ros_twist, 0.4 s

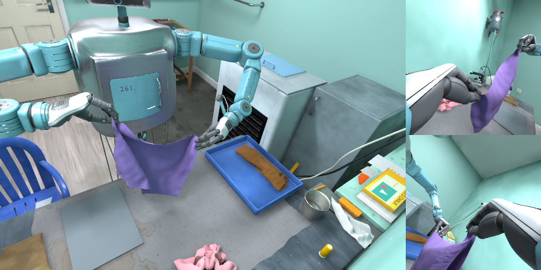R 409 -164 432, 18 76 -63, 21 59 78, 0, tips 12 45 123, 20 50 125, 4 55 127. L 444 102 276, -22 -84 -49, -86 40 -31, 0, tips 12 -40 125, 21 -48 125, 5 -49 125. Base. Camera 945 -253 814, -62 46 -64, 53 84 9

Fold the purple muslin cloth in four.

right_twist: {linear: {x: -0.069, y: -0.082, z: -0.091}, angular: {x: 0.14, y: -0.09, z: -0.31}}
right_gripper: {position: 0.000}
right_thumb: {thumb_x: 0.000, thumb_y: 0.000, thumb_z: 0.000}
right_index: {index_x: 0.000, index_y: 0.000, index_z: 0.000}
right_middle: {middle_x: 0.000, middle_y: 0.000, middle_z: 0.000}
left_twist: {linear: {x: -0.017, y: 0.001, z: 0.030}, angular: {x: 0.23, y: -0.56, z: -0.09}}
left_gripper: {position: 0.000}
left_thumb: {thumb_x: 0.000, thumb_y: 0.000, thumb_z: 0.000}
left_index: {index_x: 0.000, index_y: 0.000, index_z: 0.000}
left_middle: {middle_x: 0.000, middle_y: 0.000, middle_z: 0.000}
cmd_vel: {linear: {x: 0.000, y: 0.000}, angular: {z: 0.000}}
